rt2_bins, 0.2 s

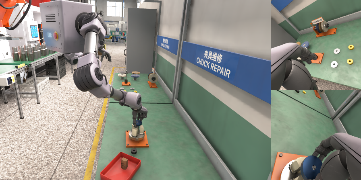R 223 -384 131, 0 0 -100, 95 32 0, 50, tips 14 15 124, 23 80 125, 5 80 125, -12 43 56, -28 40 51. L 592 425 351, 0 0 -100, -100 0 0, 96, tips 15 12 123, 26 -105 124, 5 -106 125, -16 -106 122, -40 -102 103. Base. Camera -493 -1020 685, 69 64 -34, 69 -72 4

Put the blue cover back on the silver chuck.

0 128 128 118 128 128 128 160 128 128 128 128 128 128 128 128 128 128 128 128 128 128 128 128 128 128 128 128 128 0 128 128 128 128 128 128 128 128 128 128 128 128 128 128 128 128 128 128
